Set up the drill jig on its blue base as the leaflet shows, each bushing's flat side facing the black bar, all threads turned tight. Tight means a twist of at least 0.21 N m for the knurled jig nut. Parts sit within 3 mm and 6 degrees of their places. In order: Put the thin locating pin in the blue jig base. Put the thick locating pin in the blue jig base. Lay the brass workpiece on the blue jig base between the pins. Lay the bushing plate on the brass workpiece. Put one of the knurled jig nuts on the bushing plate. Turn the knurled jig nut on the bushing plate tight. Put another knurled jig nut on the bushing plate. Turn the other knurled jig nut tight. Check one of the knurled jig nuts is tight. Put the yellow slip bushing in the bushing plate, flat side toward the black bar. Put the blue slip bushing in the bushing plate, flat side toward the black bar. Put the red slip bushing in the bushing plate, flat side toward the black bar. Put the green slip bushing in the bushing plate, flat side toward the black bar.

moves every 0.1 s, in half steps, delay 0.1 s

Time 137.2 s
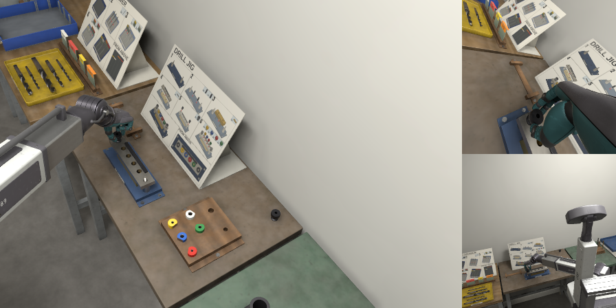C546 R429751501498600499555501583022t511530622i525566623m507567622r492529565l483531557e409695454

R504500499499612496500t510515495m499491497r500500498
R502498500499614496500
R500498502498616498500t513515495i497490497m500495498
R499498506498616500500
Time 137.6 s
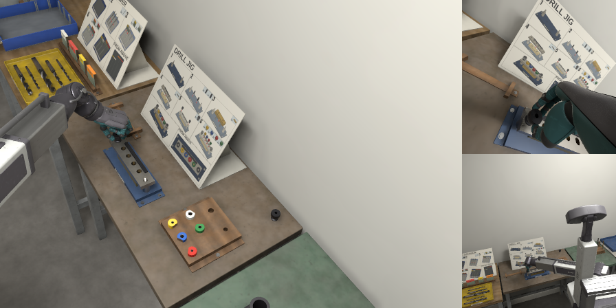C546 R430750500499600500598501520019t510530621i525566623m506562621r492529564l483531557e399695470

R501500504498612498500
R501500504498596498500
R503500504498574500500
R504500501498542502500
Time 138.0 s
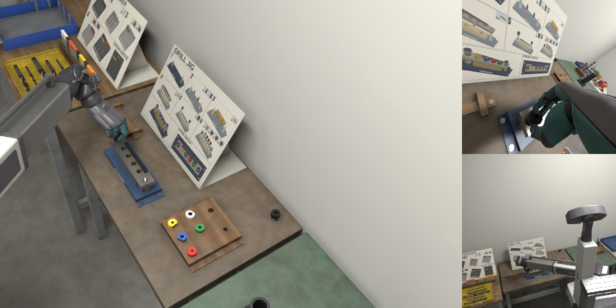C546 R429750501500600500587500450021t511529622i524566623m506565622r492529564l483531557e400696488

R504500499498518502500
hold
hold
R502498498498494500500t506512497i499494499m500495499
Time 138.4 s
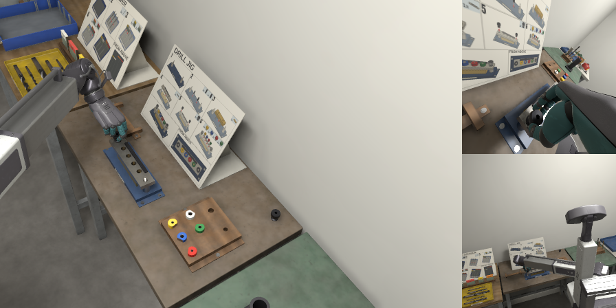C546 R429750501500600500580500439022t514529622i524566622m506566622r492529564l483531556e401696491

R502498498498490500500t502504499i500498500m500499500r500500499
R502498498500486500500t500499500i500501500m500501500r500500501l499500500
R502498500500480500500r500500499l500500499
R502498500500462500500i499501500m500501500r500500499l501500500
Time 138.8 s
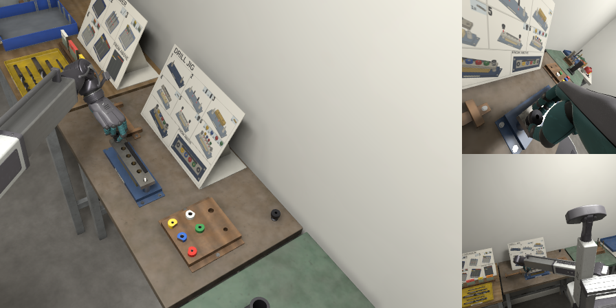C546 R429750501500600499584500446025t514527622i525567623m506567622r493529565l483531556e400696488

R502500500500446502500t500499500i500501500m500501500l501500500
R504500497502436502500t500497500i500503500m500504500
R504500497502438500500t500496500i500503500m500504500
R502498498502460500500t500498500i500502500
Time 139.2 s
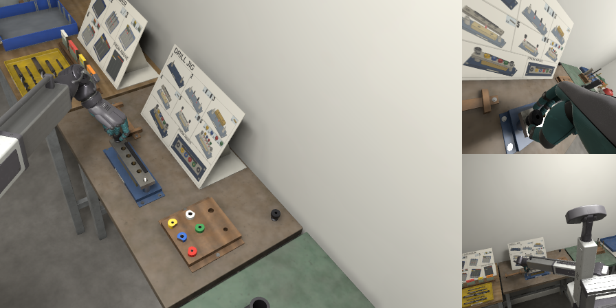C546 R430750501499600499598501482030t514525622i524569623m506570622r493529564l483531556e398695477

Rt500498500m500501500r499501505l500500505
R502500500500498500500r499501506l500499507
Ri499501500l499501507
Rt501504499i499500500r499502510l499502511
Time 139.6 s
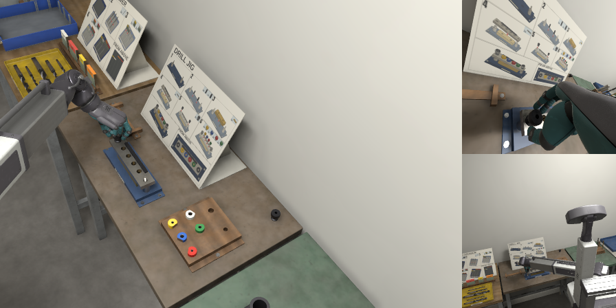C546 R429750501500600499600500494034t514523622i524571623m506572622r492530570l483530562e398695475

R504500499500502500500t501507499i500496500m500496500
R504500499500504500500t501510500i500492500m500492500
R504500499500506500500t500511500i500490499m500490500
R504500499500506500500t501504499i500496500m500498500r500500499
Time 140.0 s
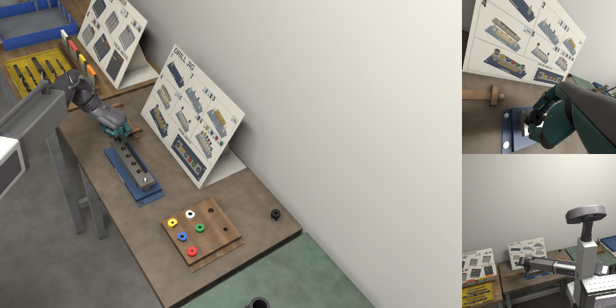C546 R430750501500600499600500492024t515527622i524567623m506566623r491531578l482532570e398695476

R502502500500506500500t503517493i498493498m500495497r500499496l501500498
R502502500500506500500t504530486i497487496m499489494l502499496
R502500500500510500500t505533484i497485495m499486493r500499496
R504500499500514500500t506533485i498482495m499484494r500499496l502500496
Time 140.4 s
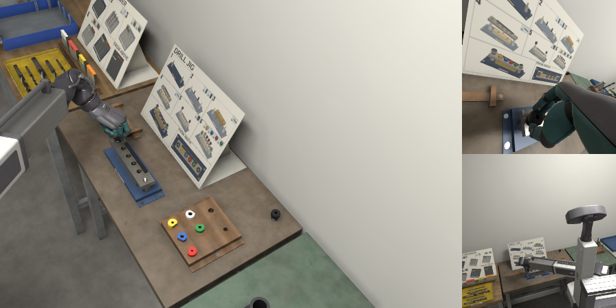C546 R429750501500600499599500488022t513529621i524566623m506566622r491531576l482531567e398695477

R504500497500518502500r500499496l502500496
R504500497500520502500r500499496l501499496
R504500497500522500500t508533484m500484493r500499496l501499496
R504500499500520500500i496483495r500499496l500499496
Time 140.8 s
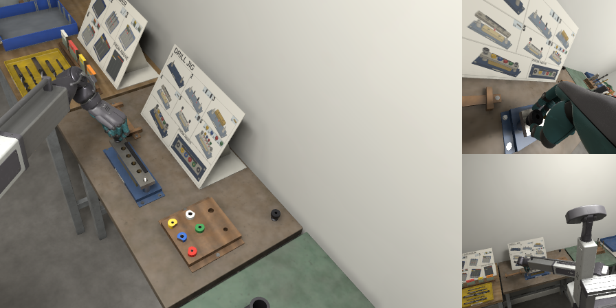C546 R429750501500600499597500475020t512530622i525565623m505564622r491529572l483530562e398695481

R504500499500520500500t509533484m501486494r500499496
R504500499500520500500r500499496l500501498
R504500499500520500500t511533484r500500496
R504500499500520500500
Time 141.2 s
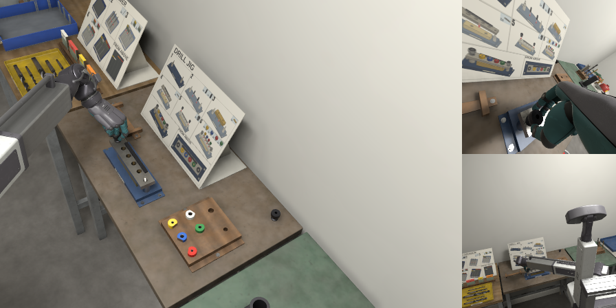C546 R429750501500600500593500462020t510530621i525565623m507565622r492528567l483530558e399696484

R504500499500516500500t513533484r500500497l501500499
R504500499500510500500
R504500499500508502500
R504500499500508502500t515533484i496483495m498484493r500501497
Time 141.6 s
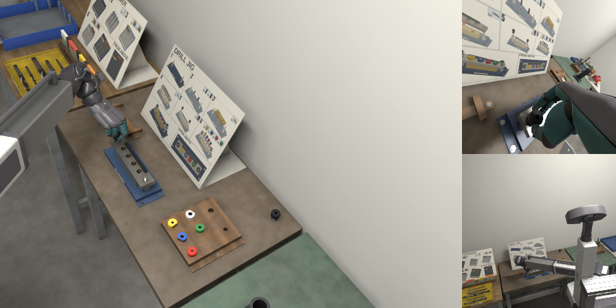C546 R429750501500600500589500454020t509530621i525564623m507565622r492528565l483531556e399696486

R504500499500508500500
R504500499500508500500t517534483
R504500499498508500500
R504500501500508500500i497482494m500487494
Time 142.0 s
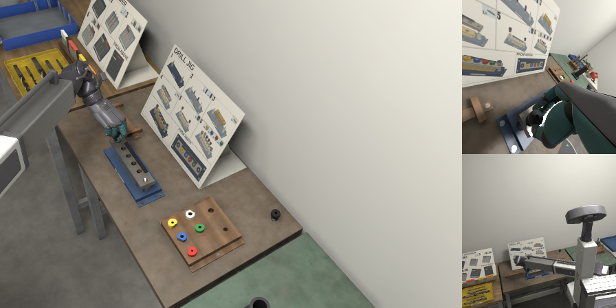C546 R429750501500600499586500449020t514529622i523566623m505563622r492529564l483531556e400696488

R505500503500506500500
R507500503500506500500t508533483i498480494m500489495
R507500505500506500500
R507500505500508500500
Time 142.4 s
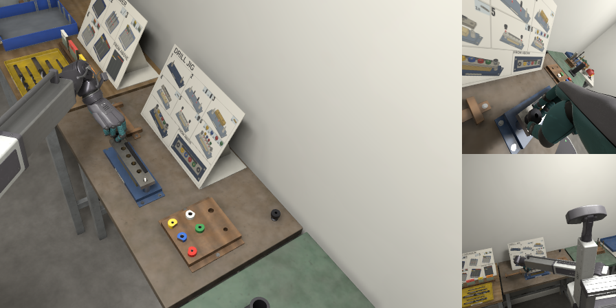C546 R429750501500600499584500446020t518530622i523567623m505562622r492529564l483531556e400696489

R509500503502512500500t506533484
R509500503502516500500
R509500503500520500500
R507500503500520500500
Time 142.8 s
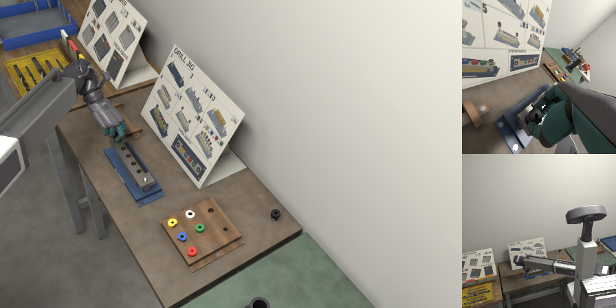C546 R429750501500600499579500438020t516530622i524567623m505562622r492529564l483531556e401696491

R507500503500520500500
R509498503500520500500
R509500503500520500500
R509500503500520500500t506533484
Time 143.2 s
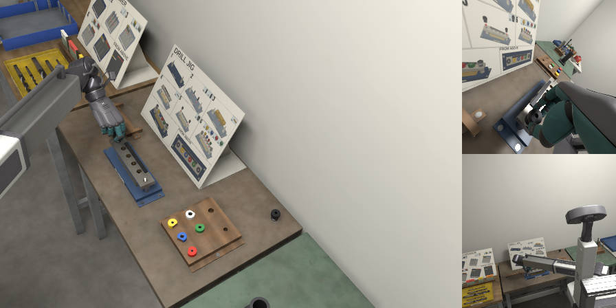C546 R429750501500600499569500427020t516530622i524567623m505563622r492529564l483531556e403696495

R509500503500520500500
R508500501500520500500
R508498501500518500500
R508498501500518500500
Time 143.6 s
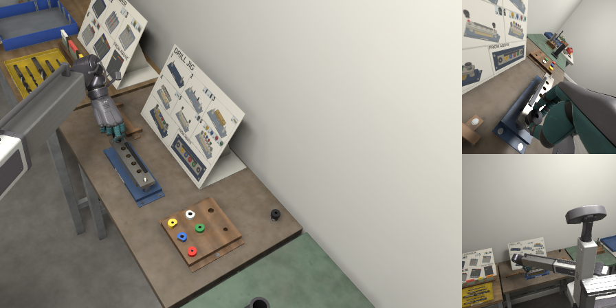C546 R429750501500600499558499419020t514530622i524566623m505563622r492529564l483531556e406696498

R508500501502520500500
R508500501502520500500
R508500501500520500500
R508500501500518500500
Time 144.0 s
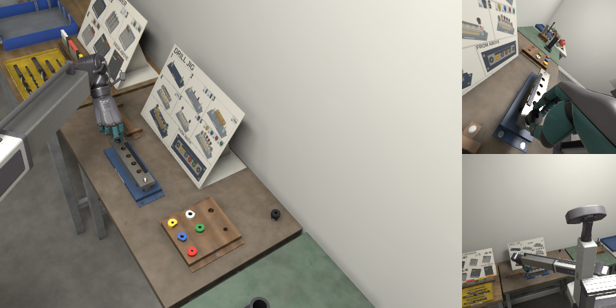C546 R429750501500600499546500411020t514530621i524566623m505563622r492529564l483531556e409696500

R508498499500512500500
hold
hold
R506498499500494500500t507526489i498485496m500491496r500500499l500500501
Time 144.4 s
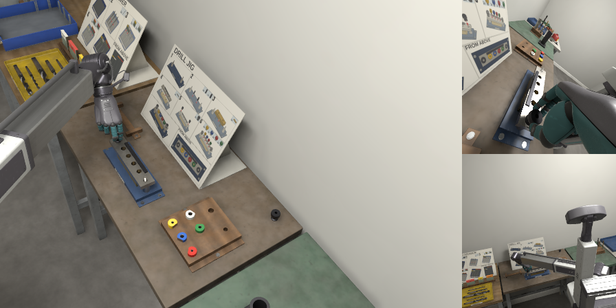C546 R429750501500600499540499408020t513530622i524566623m505563622r492529564l483531556e410696501

R506498499500488500500t502509497i499495499m500497499l500500501
R506498499500482500500t500499500i500501500m500501500r499500500l501500500
R506498499502476500500r499500500l501500500
R504498499502452500500t500501500i500501500m500501500r500500499
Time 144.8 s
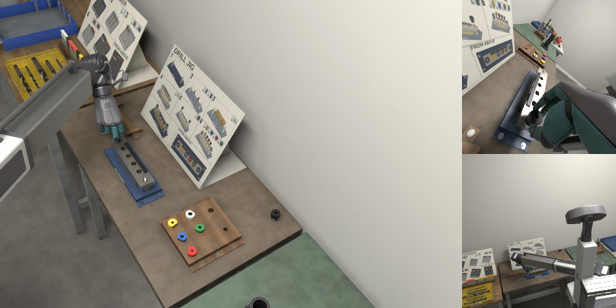C546 R429750501499600499548499412024t513527622i524567623m505564622r492529564l483531556e408696499

R502500500500426500500t500501500i500501500m500501500r501500500
R502500500500412500500t500499499i500503500m500503500
R502498500500410500500t501494499i500507500m501508500r500500503l500500505
R502498498502408500500i500505500r499501507
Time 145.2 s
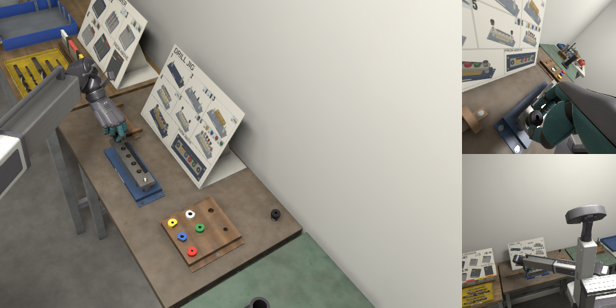C546 R430750501499600499585500447028t513525622i524569623m505567622r493529565l484531556e400695486

R502500498502414500500t501497500i500502500m501504500r499501505l499501510
R500500498502442500500t501501500i500499500m501500500r499500503l499501506
Rr500501503
R502500500r500501503l500501502
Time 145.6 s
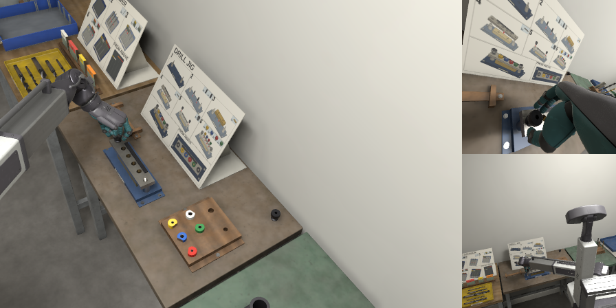C546 R429750501500600499600500494036t515522621i524572623m506572622r492530572l482531564e398695475

Rr500501503l500501502
Rt500501501r499501503l500501502
Rr499501504l500501505
Rt500502500i500497500m500498500
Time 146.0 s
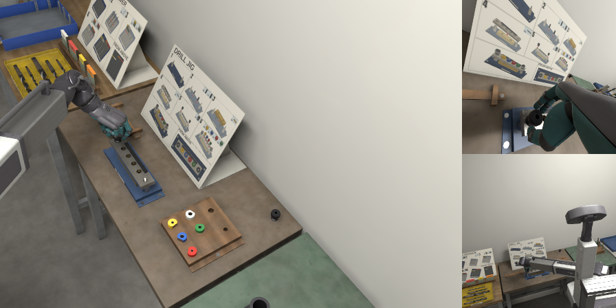C546 R430750501500600499600500494034t515523622i524572623m506572622r491531577l482532568e398695475

R502500500500504500500t500505500i500493500m500494501
R502500500500506500500t500508500i500490500m500491501
R502498500500506500500t500511500m500490500
Rt500501499i500498499m500499499
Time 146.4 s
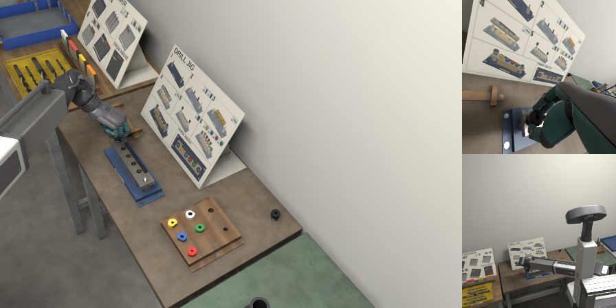C546 R430750501500600499600500491024t515527623i524566623m507566624r491532579l482532570e398695476

R502500500500504500500t502514495i499493498m499494496r500499497l501500499
R502500500500508500500t503526488i498486496m499487493r501499496l501499496
R502500500500514500500t505534484i497481494m499483492l502499496
R502498500500518500500t504532485r500499496l502499496
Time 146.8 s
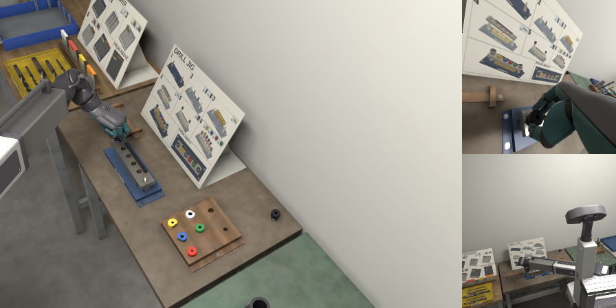C546 R429750501500600500599500485021t515529621i525565623m506565622r492531576l483532567e398695477

R502498500500518500500t504532485m500483493r500499496l501499496
R502498500500518502500t505532485r500499496l501499496
R504498497500520502500t506532485m499483493r500499496l501499496
R504498497498520500500r500499496l501500496
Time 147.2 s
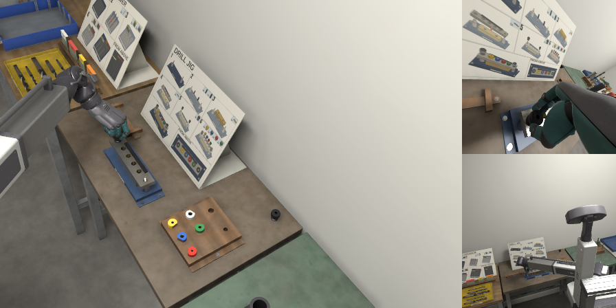C546 R429750501500600500596500472021t512529622i525564623m507566623r492530571l484530562e398695481

R502498500498520500500t508532485i496482495r500499496
R502498498500520500500r500499496l500500498
R502498498500520500500t510532485r500499496l500500498
R501498496500518500500
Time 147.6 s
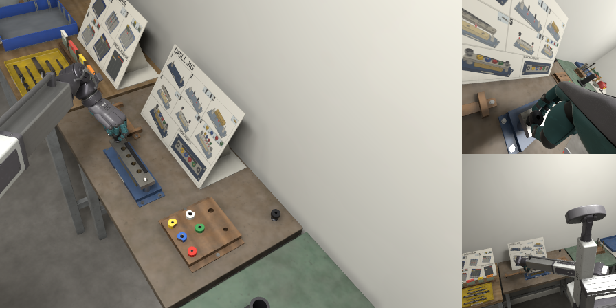C546 R430750502500600499591500459020t510530621i525564623m506566623r492528567l484530558e399695485

R501498496500512502500t512532484r500500497l500501499
R501498496500510502500
R501498496498508500500t514532484m499482492r500500497
R501498496498508500500
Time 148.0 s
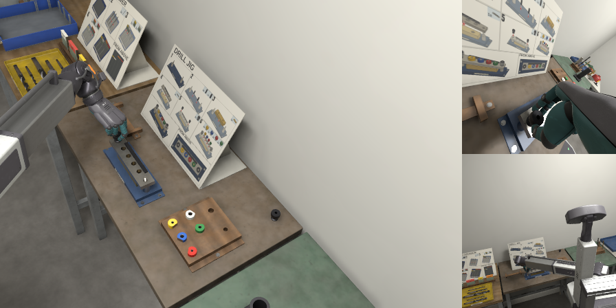C546 R430750502500600499588500453020t509530621i525563623m506566623r492528565l483531556e399695487

R501498496500508500500
R501498496500508500500t515532484i496482494r500501498
R501498496500508502500
R501498496500508502500
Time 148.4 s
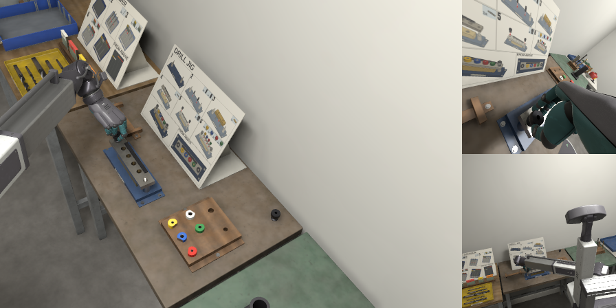C546 R430750502500600499586500449020t509530621i525563623m505566623r492529564l483531556e400695488

R502498498500498500500t516533484
hold
hold
hold
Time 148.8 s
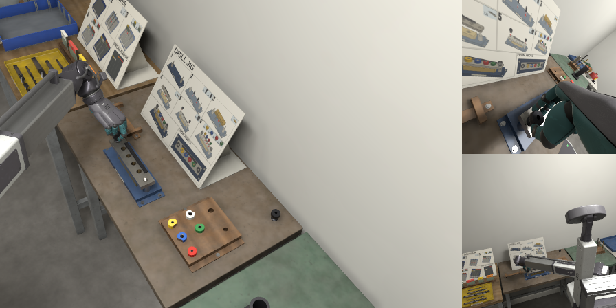C546 R430750502500600499587500451021t512529621i525563623m505566623r492529564l483531556e400696488

Rt516533483i496482494
Rt512524490i497487496m501487495
R502498498t504507498i499496499m500496499r500500499
Rt499500500i500501500m499500500r500500501l501500500
Rt499500500m499501500r499500500l500500499
R502492498500502500500t500500499i500501500r500500499l499500500
R504474497t501500500m500501500r500500499l500500501
R512454496500498500500t501498500i500502500m500503500l500500501
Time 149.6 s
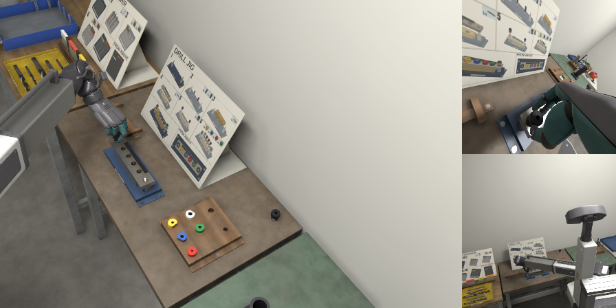C546 R430749501500600499587499450025t510527621i525566623m504567623r492529564l483531556e400694488

R536444484500490500500t502493500i499507500m501507500r500500503l500500502
R564448470500484500500t503493500i499508500m501508500r499501507l500500505
R593456457500476500500t503496500m501505500r499501505l500500508
R611466448500470500500m501501500r499502509l500500510
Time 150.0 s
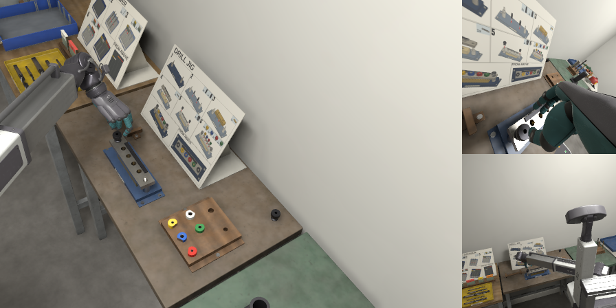C546 R439738497500600499590499457038t513521622i524573623m505575623r492529569l483531559e409685480

R619476445500468500500m501499500r500501503l500501508
R621482445500470500500r500501503l500502504
R625490444500468500500t501501500r500501503l500501502
R623494444502468498500l500501502
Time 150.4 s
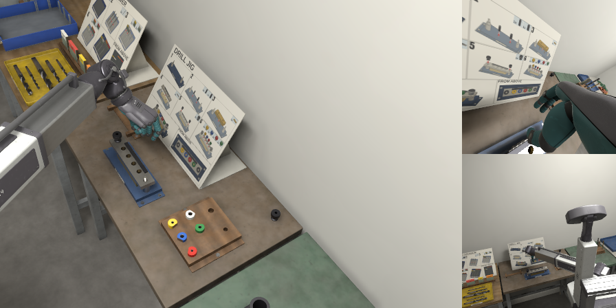C546 R462734486499600499598500478039t514520622i524574623m506574623r492531575l482532567e429681463

R623498444502468498500
R625502444500468498500l500500502
R623508444500470500500
R623510444502470500500
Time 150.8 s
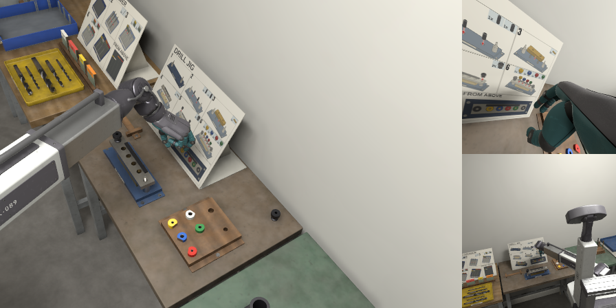C546 R487733474500600499600500501038t515521622i524574623m506574623r491531578l482532569e450681448

R623512444502470500500l500500501
R623516444500470498500
R625520444500472498500
R621522447502472500500
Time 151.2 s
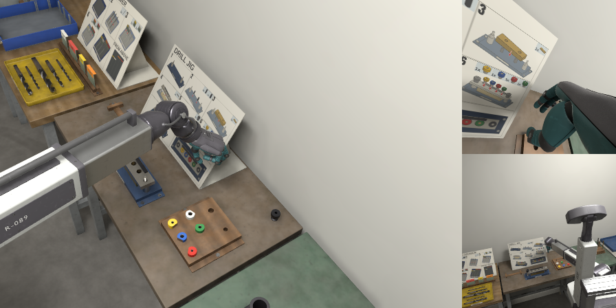C546 R512736463500600499597501523038t515521622i524574623m506574623r491532578l482532570e472684433

R619528447502474500500
R619534447502474498500
R617542447500476498500
R616548450500478500500
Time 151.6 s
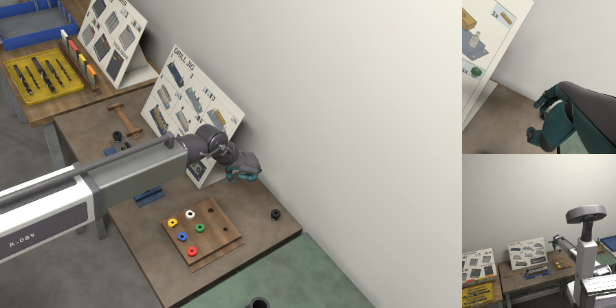C546 R536742452500600499591500541038t515521622i524574623m506574623r491532578l482532570e496690421

R606558453500484500500
R589566460502488500500
R562562472
R536550482
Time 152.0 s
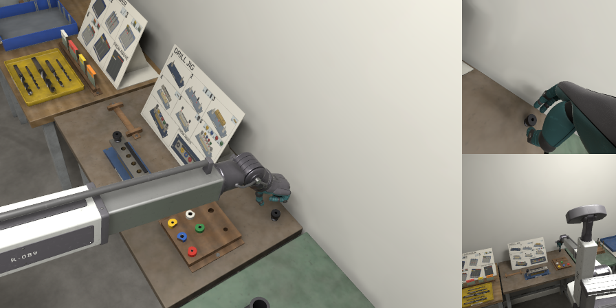C546 R556754443499600500586501551038t515521622i524574623m506574623r491532578l482532570e514701413

R515526492
hold
R500500500
hold
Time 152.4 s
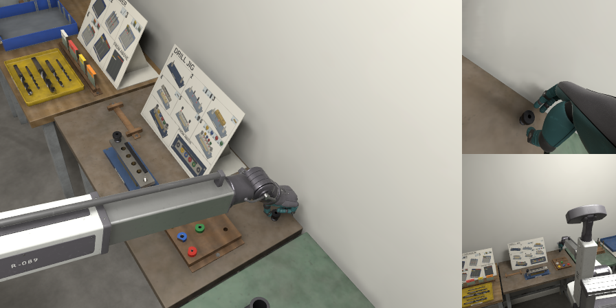C546 R559759441500600500586500551038t515521622i524574623m506574623r491532578l482532570e516704412

hold
R500502500
R503510504
R505520509500498500500
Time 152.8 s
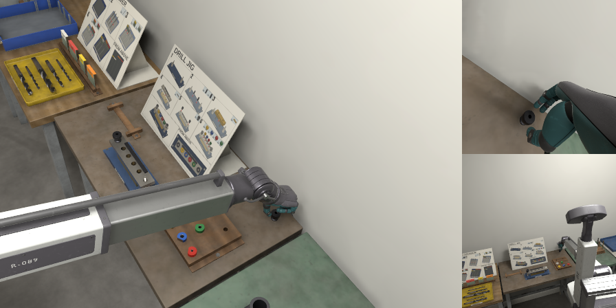C546 R559760441500600500586500551038t515521622i524574623m506574623r491532578l482532570e516705412

R505526509
R503526506
R500520502
R500512500t500501500i499499500m500497500
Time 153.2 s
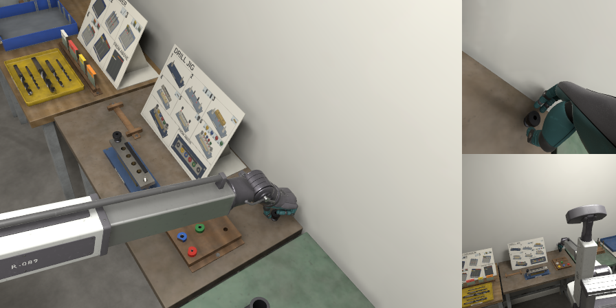C546 R560765443500600500586500551038t515521622i524574623m506574623r491532578l482532570e517709414

R500506498t500504500i499495500m500494500
R502504498t500508500i500492500m500491500
Rt500510501i500490500m500494500
Rt500509500i500495500m500494500
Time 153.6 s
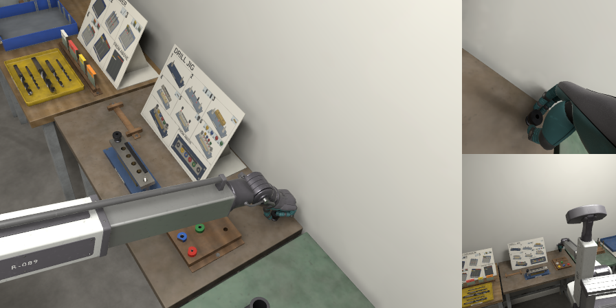C546 R560766443500600500586500551025t515527622i524567623m506566623r491532578l482532570e517710414

R500500500t500501499i500498499m500498499
Rt501508496i499495498m500494497r500499497l501500498
Rt502515494i499491498m500491496r500499496l502499496
Rt502518494r500499496
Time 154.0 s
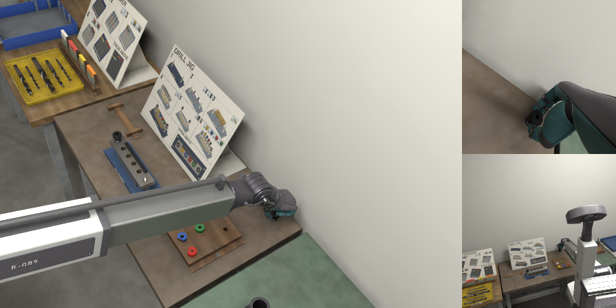C546 R560766443500600500586500551023t515528621i524566623m506565622r492531576l482532568e517710414

R502496500500498500500t502518494i499491498m499491497r500499496l502499496
R498478500r500499496l501499496
R492456499500492500500r500499496l501499496
R468436503500474500500i498491498r500499496l501500496
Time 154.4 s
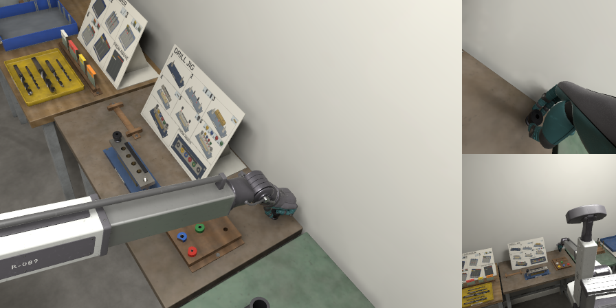C546 R559762443500600500585500553022t515528621i524565623m506564623r492530572l483530563e516706413

R442424507500454500500r500499496l501500497
R419424511500436500500r500499496l501500498
R403430515500424502500r500499496l500500498
R393440517500416502500
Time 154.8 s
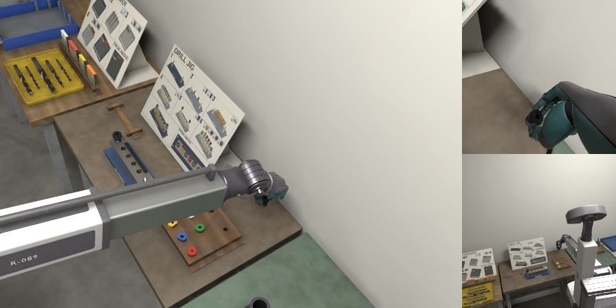C546 R544748446500600499556501583022t515528621i524566623m505564623r492528568l484530559e509693409

R390448519500412502500r500500496l500501499
R390458519500410502500
R388462520500410502500
R386468520501410504500
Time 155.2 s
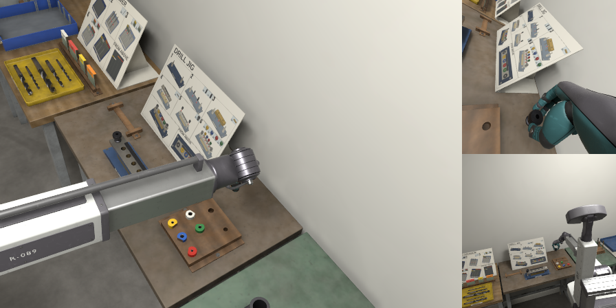C546 R521738450502600499497501600022t515528621i524566623m505564623r492528565l483531557e503685410

R386472520501410504500
R388476520499410504500t501517495r500501497
R386482520499410504500
R386490520498410502500
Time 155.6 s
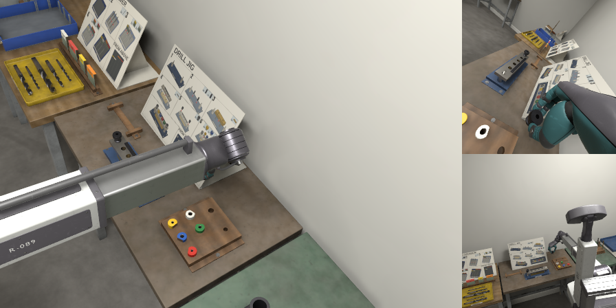C546 R497733455501600500438501578022t515528622i524566623m505564623r492529564l483531557e497681421

R383496518500410502500
R381504517499410504500
R383516514499414504500
R393532513498422502500
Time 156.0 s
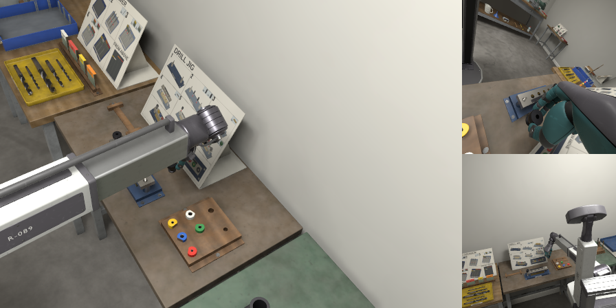C546 R473734459501600500404501527022t515528622i524566623m505564623r492529564l483531557e482681437

R408546510498438502500
R436550508498460502500
R466544503498480502500
R488528500
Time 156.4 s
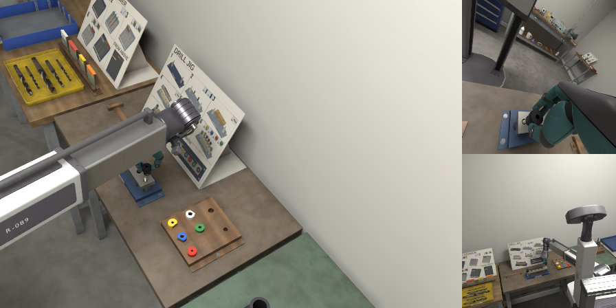C546 R459743461500600500400500495022t515528622i524566623m505564623r492529564l483531557e470690447

hold
hold
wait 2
R502502500
R502506500500498502500
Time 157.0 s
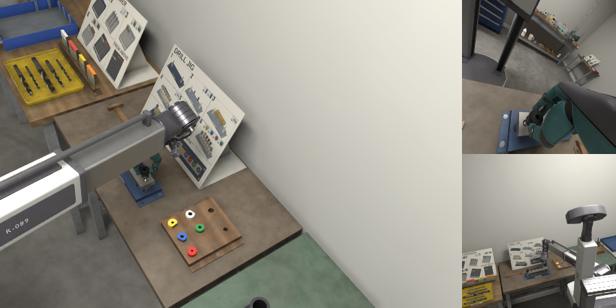C546 R458745461500600499400500495022t515528622i524566623m505564623r492529564l483531557e470691447

R502510500
R502510498
R502510498t500517494i499490498m501492497l501500500
R502510498
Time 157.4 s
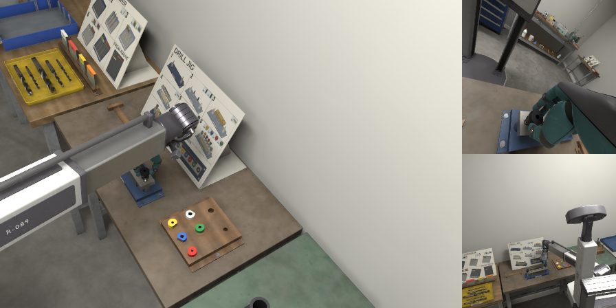C546 R458747461499600499400499494022t515528622i524566623m505564623r492529564l483531557e470693447

R502510500
R502510500
R502508500
hold
